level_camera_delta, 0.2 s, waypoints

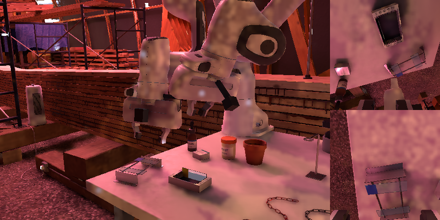R -51 259 872, -9 99 -13, 78 -1 -63, 80. L 79 168 785, -32 94 15, -81 -18 -56, 24. Camera 1200, -1 20 98, 100 3 0

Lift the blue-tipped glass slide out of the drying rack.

R498511495500488501500 L503473508504511512500
